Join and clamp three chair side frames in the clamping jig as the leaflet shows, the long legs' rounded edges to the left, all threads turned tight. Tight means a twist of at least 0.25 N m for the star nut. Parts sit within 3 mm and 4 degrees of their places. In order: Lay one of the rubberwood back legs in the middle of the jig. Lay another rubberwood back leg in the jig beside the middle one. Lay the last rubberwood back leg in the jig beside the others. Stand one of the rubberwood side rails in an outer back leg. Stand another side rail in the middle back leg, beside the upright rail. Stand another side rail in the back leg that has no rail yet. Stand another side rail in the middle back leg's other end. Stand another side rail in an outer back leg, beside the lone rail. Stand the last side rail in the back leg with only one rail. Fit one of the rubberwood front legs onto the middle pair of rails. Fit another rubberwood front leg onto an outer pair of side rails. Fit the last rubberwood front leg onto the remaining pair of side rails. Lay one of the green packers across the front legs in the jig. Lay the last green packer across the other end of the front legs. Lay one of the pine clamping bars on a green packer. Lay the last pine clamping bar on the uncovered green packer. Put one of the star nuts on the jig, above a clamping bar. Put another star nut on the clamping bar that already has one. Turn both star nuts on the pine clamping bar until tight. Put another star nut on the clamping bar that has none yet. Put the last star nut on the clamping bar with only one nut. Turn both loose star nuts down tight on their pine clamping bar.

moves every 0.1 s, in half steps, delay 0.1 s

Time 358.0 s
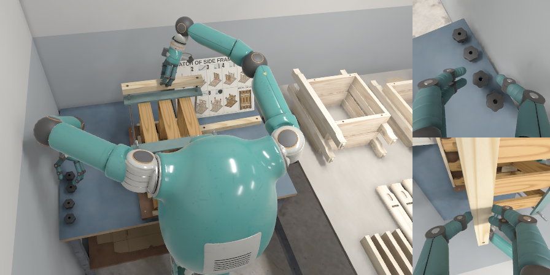C550 R474743529467591475525483405028t500477645i512524647m488520646e558701507 L379821457485583446404500528053t500536645i512465646m488466647e392720435

R500518500
R498520500
R500518500
R500512502
R499506504t500521492i500477491
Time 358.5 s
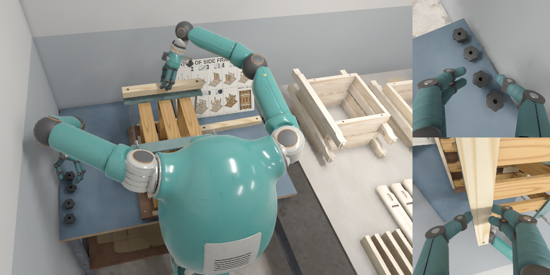C550 R474748529467591475526483405028t500477645i512524647m488520646e558704508 L379821457485583446404500528053t500536645i512465646m488466647e392720435

R498502500
R499502498
R501502496
R503502497
R504500499
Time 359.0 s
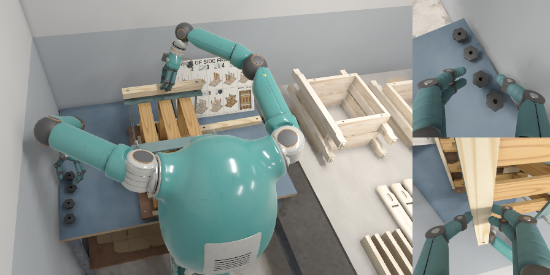C550 R474749529467591475525483405028t500477645i512524647m488520646e558705508 L379821457485583446404500528053t500536645i512465646m488466647e392720435

R503500503
R501502502
hold
R498502500
R498502500
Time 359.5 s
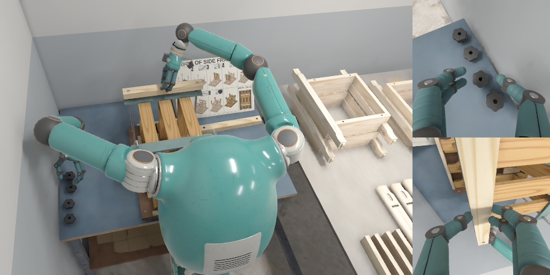C550 R474750529467591475525483405028t500477645i512524647m488520646e559705508 L379821457485583446404500528053t500536645i512465646m488466647e392720435

hold
hold
hold
R500508500 L525490500
R500516500 L549478500
R502520500 L569470503
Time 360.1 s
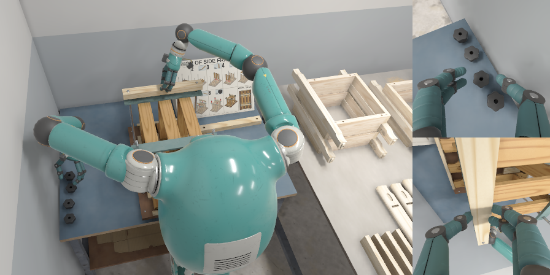C550 R474751529467591475526483405028t500477645i512524647m488520646e559706509 L381820457485583446404500528053t500536645i512465646m488466647e392720435

R502518500 L580466502
R500512500 L582464502
R500508500t500516494i500482493m500491497e500496500 L576468501e508478510
Rt500505498i500494498m500497499 L564474502
R500500500t500499500i500501500m500501500 L545482501
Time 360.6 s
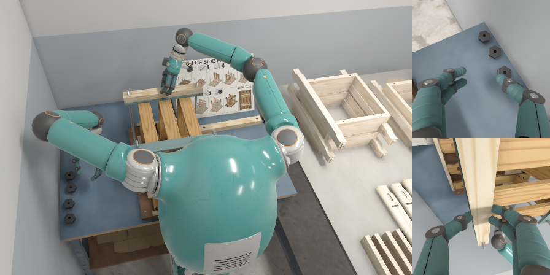C550 R474755529467591475526483405028t500477645i512524647m488520646e559707509 L401812458484583446404500528053t500536645i512465646m488466647e393714436

Rt500498500i500502500m500502500 L523490500
R500494500t500497500i500503500m500504500
R500470500t500496500i500504500m500505500 L500500500500500500500
R502446500t500494500i500504500m500508500
R513444499503500497500i500502500
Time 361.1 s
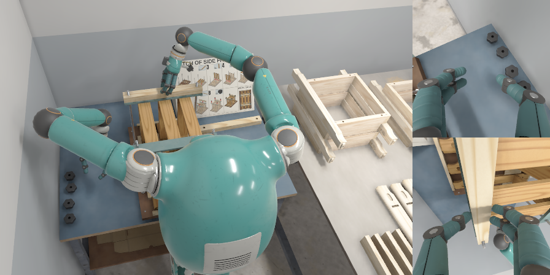C550 R474752529467591475526483405035t500473645i512528647m488523646e559706509 L407809458484583446404500528053t500536645i512465646m488466647e393712437

R529456499506500491500
R555460502510498484500m500502501
R580460504516496477500t500500501e545448495
R595468508519496474500e553448493
R599478509520498472500e557458494
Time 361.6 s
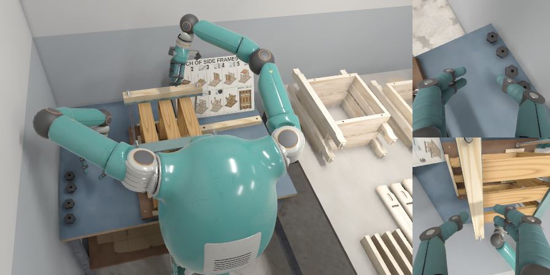C550 R485740530477596482525488404044t500469645i512530647m488530647e565696508 L407809458484583446404500528053t500536645i512465646m488466647e393712437

R602494514517500475500e567474496
R601510515513500483500e574486500
R593520515509500488500e575496498
R580538516506502491500e566510500
R565560519505502495500e557524504
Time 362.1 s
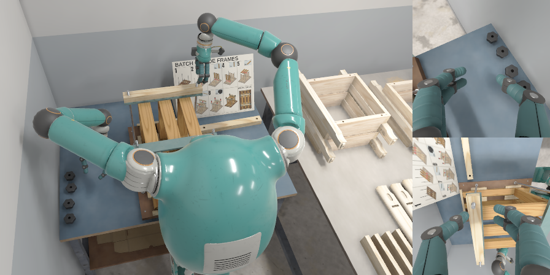C550 R512739534495600496524497403044t500469646i512530647m488530647e584689507 L407809458484583446404500528053t500536645i512465646m488466647e393712437

R556580524503502497500e548534506
R545594528e537542509
R538598528502502499500e529544509
R530600526e520546509
R527592525502500499500e513542507
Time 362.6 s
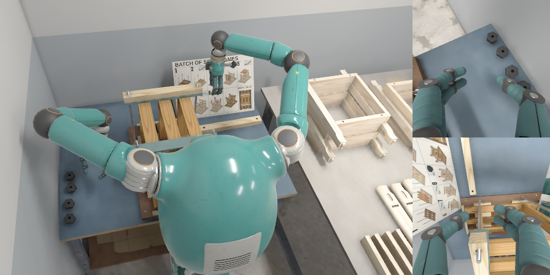C550 R527761540498600499523499403044t500469646i512530647m488530647e596699509 L407809458484583446404500528053t500536645i512465646m488466647e393713437

R522580520503500497500
R515560514
R506530508
R501508502
R500500500
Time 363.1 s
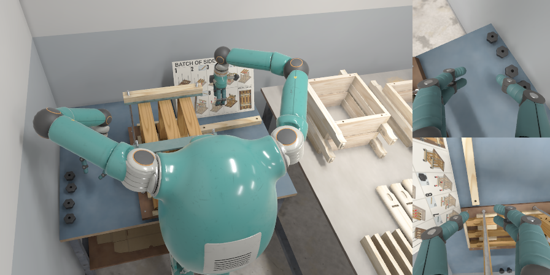C550 R532779545500600501523501403044t500469646i512530647m488530647e598707510 L407809458484583446404500528053t500536645i512465646m488466647e393712437

hold
hold
B497495500
B493487500
B490480500
B489479500
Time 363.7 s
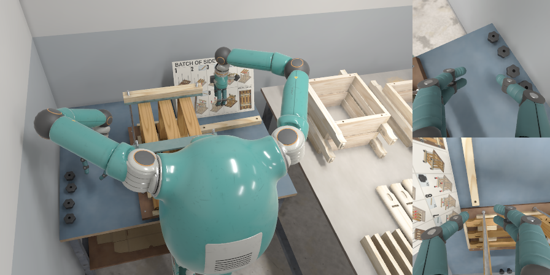C550 R535779544500600501523501403044t500469646i512530647m488530647e603707509 L410810457485583446404500528053t500536645i512465646m488466647e399712436

B492484499
B496493499
hold
hold
hold
